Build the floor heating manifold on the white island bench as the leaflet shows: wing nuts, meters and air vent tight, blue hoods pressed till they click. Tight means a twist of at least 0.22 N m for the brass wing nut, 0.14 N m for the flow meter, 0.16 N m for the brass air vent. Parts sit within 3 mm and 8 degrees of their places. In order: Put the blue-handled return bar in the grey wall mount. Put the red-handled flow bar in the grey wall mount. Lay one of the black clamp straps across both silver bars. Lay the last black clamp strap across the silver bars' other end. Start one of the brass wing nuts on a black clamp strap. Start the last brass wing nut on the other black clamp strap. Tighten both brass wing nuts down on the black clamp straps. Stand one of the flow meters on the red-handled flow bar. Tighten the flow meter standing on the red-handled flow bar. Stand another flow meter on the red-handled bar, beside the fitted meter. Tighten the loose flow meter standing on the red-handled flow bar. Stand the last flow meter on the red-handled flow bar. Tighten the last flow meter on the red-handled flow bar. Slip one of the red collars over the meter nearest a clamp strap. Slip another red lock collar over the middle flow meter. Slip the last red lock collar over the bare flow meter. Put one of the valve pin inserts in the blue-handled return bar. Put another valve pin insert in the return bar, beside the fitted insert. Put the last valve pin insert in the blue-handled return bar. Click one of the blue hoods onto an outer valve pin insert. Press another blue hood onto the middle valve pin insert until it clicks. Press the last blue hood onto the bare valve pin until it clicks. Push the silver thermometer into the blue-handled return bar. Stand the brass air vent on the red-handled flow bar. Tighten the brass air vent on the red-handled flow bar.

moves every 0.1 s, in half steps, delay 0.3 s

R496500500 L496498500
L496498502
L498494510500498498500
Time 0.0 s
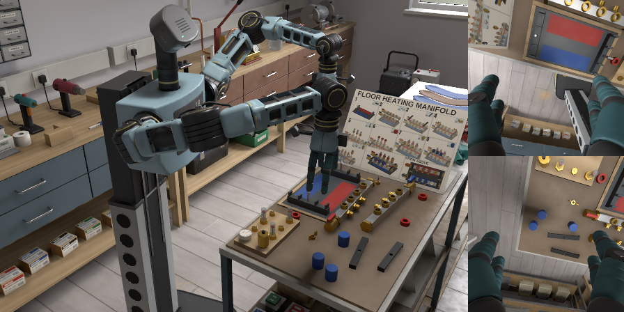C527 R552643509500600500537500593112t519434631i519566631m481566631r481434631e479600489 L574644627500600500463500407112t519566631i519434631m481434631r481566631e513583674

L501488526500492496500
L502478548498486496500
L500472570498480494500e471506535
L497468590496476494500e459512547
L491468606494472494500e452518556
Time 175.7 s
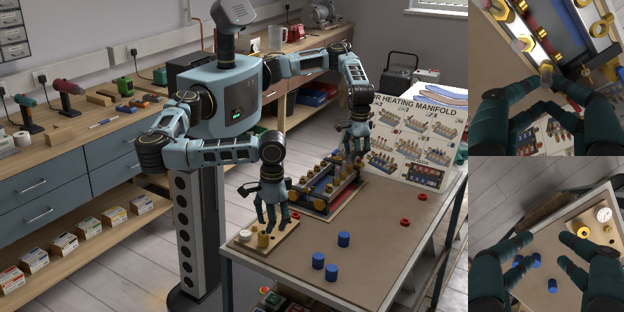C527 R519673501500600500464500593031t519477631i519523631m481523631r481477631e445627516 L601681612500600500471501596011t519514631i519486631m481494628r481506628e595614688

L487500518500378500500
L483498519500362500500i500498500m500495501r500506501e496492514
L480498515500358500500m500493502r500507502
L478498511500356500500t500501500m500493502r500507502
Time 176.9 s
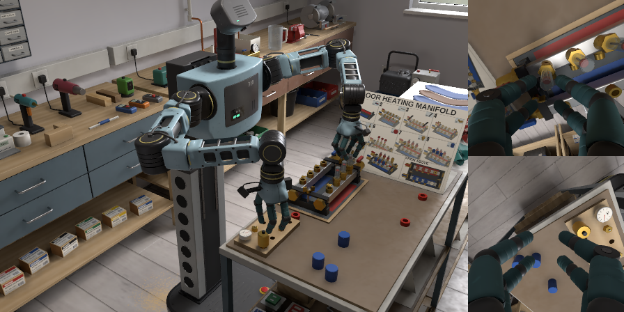C527 R519673501500600500464500593031t519477631i519523631m481523631r481477631e445627516 L593682614500600500423500437022t519519631i519481631m481482631r481518631e595612689

L494500486500398500500
L498500492500438500500i500504500m500504500r500496500
L498500498500472500500t500496500i500504500m500504500r500496500
L498498502500496500500t500494498i500509497m500509497r500490497
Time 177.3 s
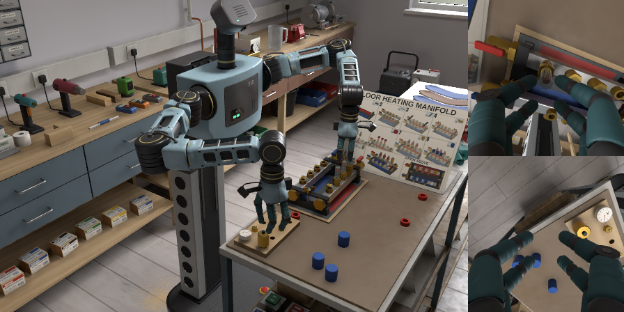C527 R519673501500600500464500593031t519477631i519523631m481523631r481477631e445627516 L592682611500600500486500401017t518516631i519483631m481484631r481516631e595611686

L500498510498542500500t500485493i500524488m500523488r500477488e498496506
L503500518498590500500t500477487i500535478m500533478r500467478
L507498522498628500500t500480490i500530482m500523485r500477485
L511498524500644500500t500481491i500529484m500520488r500480488
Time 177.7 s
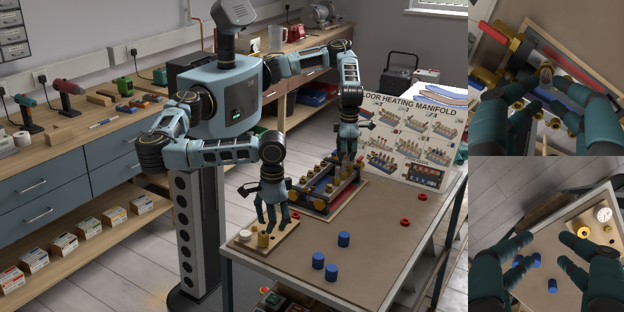C527 R519673501500600500464500593031t519477631i519523631m481523631r481477631e444627516 L592682611500600500493500400011t518513630i519486630m481493628r481507628e595611686

L515498522500650500500t500482492i500528485m500519489
L519498517500652500500i500527485r500481489e499504516
L522498513498652500500t500483492i500526486m500518490r500482490
L522498509498654500500t500483492r500483490
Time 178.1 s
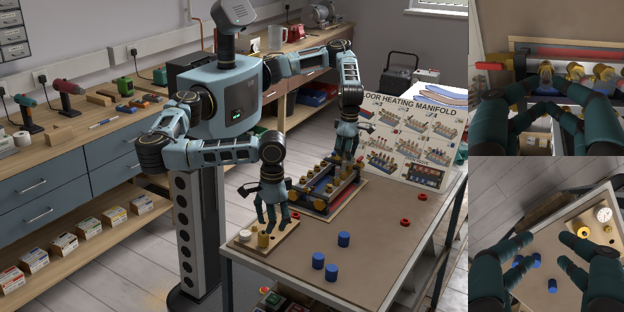C527 R519673501500600500464500593031t519477631i519523631m481523631r481477631e444627516 L593682614500600500429500430009t518513630i519487630m481495627r481505627e595613689

L524498503498654500500t500484493i500524488m500517491r500484491
L524498499498654500500i500523488m500516491e502504496
L522498493498652500500t500485494m500515492r500485492
L520498489498652498500i500522489m500514492
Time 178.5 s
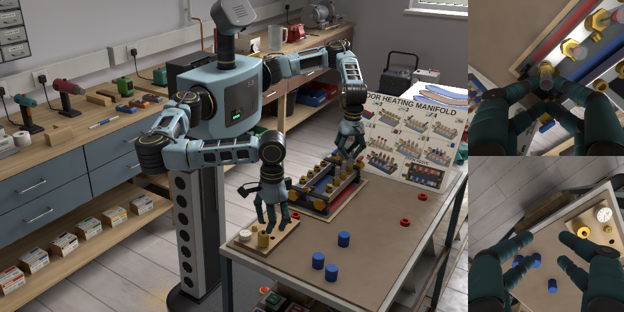C527 R519673501500600500464500593031t519477631i519523631m481523631r481477631e445628516 L597682615500600500400500506009t519513630i519487630m481495627r481505627e595614691

L516498485498652498500t500486494i500521490m500514493r500486493
L513498484500646498500i500520490m500513493r500487493
L508498488500606500500t500487495i500519491m500512494r500488494
L504498494500562500500m500511494
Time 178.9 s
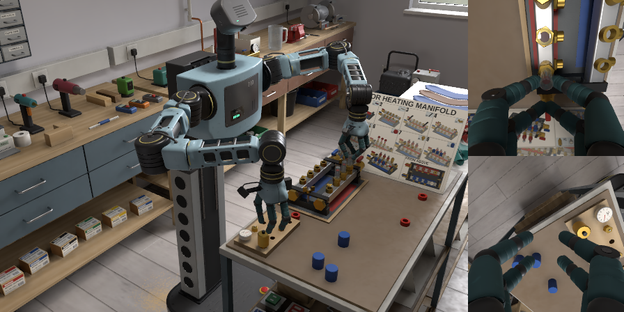C527 R519673501500600500464500593031t519477631i519523631m481523631r481477631e445627516 L600682613500600500438500578010t519513630i519487630m481495628r481505628e595615689

Lt499488495i500518492r500489495
Lm500510495
Lt499489495i501517492r500490495
Li501516493m500509496r500491495
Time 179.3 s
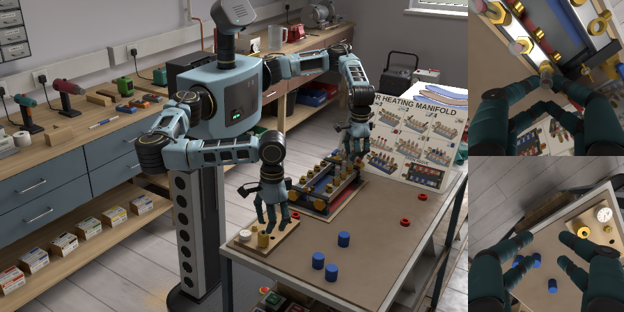C527 R519673501500600500464500593031t519477631i519523631m481523631r481477631e444627516 L601682611500600500480500598010t519513630i519487630m481494628r481506628e596616687

L502498504500496500500t500495498i500509497m500505498r500495498
L502498504500494500500t501500500i500501500m500500499r500499500
L502496504500490500500t500502500i500498500m500498500r500502500e500494496
L502498504500490500500t500504500i500496500m500496500r500504500e500494496
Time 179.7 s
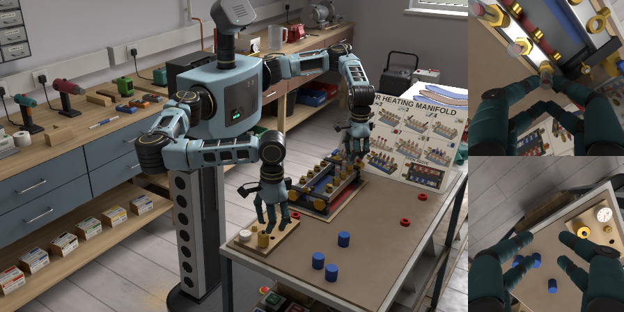C527 R519673501500600500464500593031t519477631i519523631m481523631r481477631e445627516 L601682611500600500481500598010t519513630i519487631m481494628r481506628e596616687

L498498508500466500500r500504500e498490504
L494498514500426500500
L489498518500388500500m500495501r500506501
L485500520500364500500t500501500i500499500m500493502r500507502
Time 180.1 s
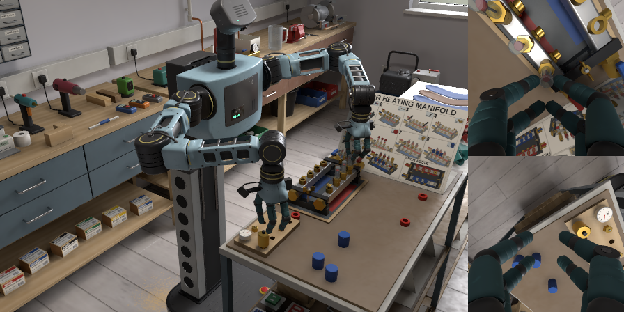C527 R519673501500600500464500593031t519477631i519523631m481523631r481477631e445627516 L601682612500600500474500597017t519517630i519483631m481491628r481509628e595615687

L481500519500356500500i500499500m500493502r500507502
L478500515500354500500i500499500m500494502r500505502e496490510
L476498509500352500500i500499500r500504501
L476498505500352500500t500501501
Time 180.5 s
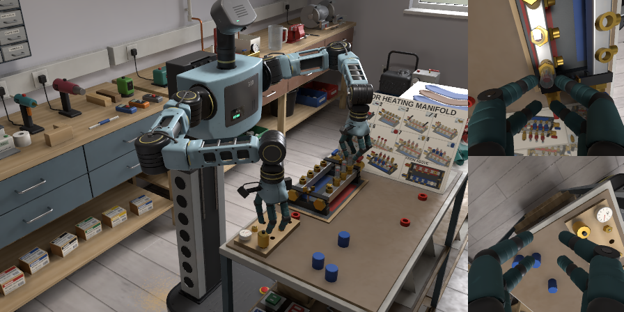C527 R519673501500600500464500593031t519477631i519523631m481523631r481477631e444627516 L599682614500600500420500560020t519518630i519482631m481485630r481515630e595614690

L476498501500352500500
L476500497500352500500
L478500491500352500500e501492484
L480500487500352500500e501488480
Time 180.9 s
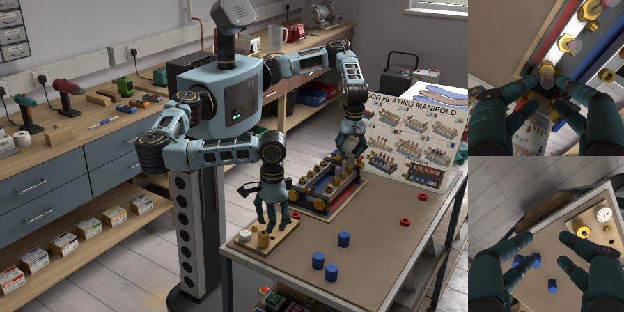C527 R519673501500600500464500593031t519477631i519523631m481523631r481477631e445628516 L596681615500600500401500484022t519519631i519481631m481482631r481519631e595613691

L483498485500352500500e501488476
L487500482500352500500e501490474
L491498484500374500500t500494499i500505500m500504500r500495500
L496498488500416500500
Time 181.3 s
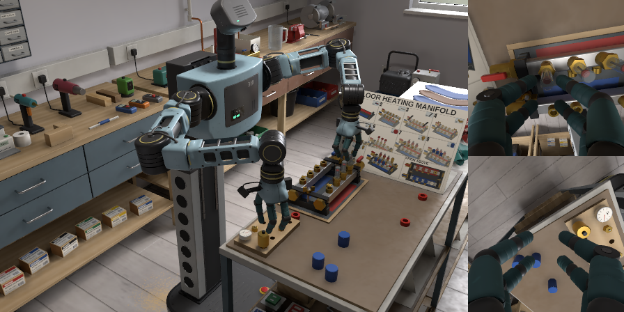C527 R519673501500600500464500593031t519477631i519523631m481523631r481477631e445627516 L593682613500600500443500418022t519519631i519481631m481482631r481519631e595611688

L498498496500456500500t500494500m500504500r500495500
L498500500500482500500t500499500i500501500m500501500r500499500
L500500506500518500500t500491496i500515494m500514494r500486494
L500500514500566500500t500484492i500524487m500523488r500477488
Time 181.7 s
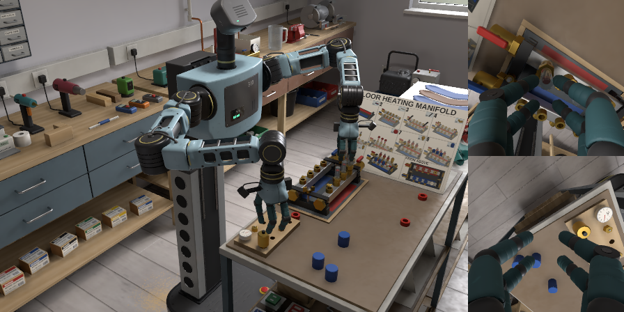C527 R519673501500600500464500593031t519477631i519523631m481523631r481477631e445628516 L592681611500600500495500400014t519515631i519485631m481485631r481515631e595610686

L505500520500610500500t500489495i500517492m500515493r500485493
L509498522498638500500i500517492m500509496r500491495e499506520
L513498522498648500500t499488495i500519491m500510495r500490495
L517498519498652500500t499486494i500521490m500512494r500487494
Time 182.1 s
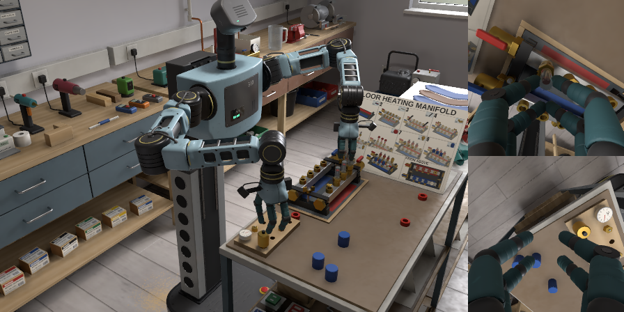C527 R519673501500600500464500593031t519477631i519523631m481523631r481477631e444628516 L592682612500600500471500404010t519513630i519487630m481494627r481506627e595611687

L519498517500652500500t500485493i500523488m500515492r500485492
L522498513500652500500t500484492r500485491e500508508
L524498507500652500500t500485493e500502504
L524498503500652500500m500514492r500486492
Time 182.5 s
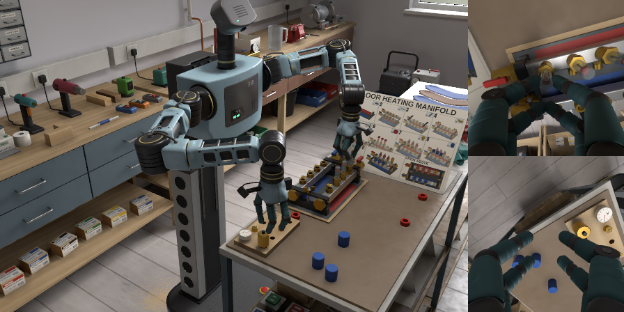C527 R519673501500600500464500593031t519477631i519523631m481523631r481477631e444627516 L594682614500600500410500456010t519513630i519487630m481494627r481505627e595613690

L524498497498654500500
L522498493498654500500
L520498489498654500500
L518498485498652498500e503502480
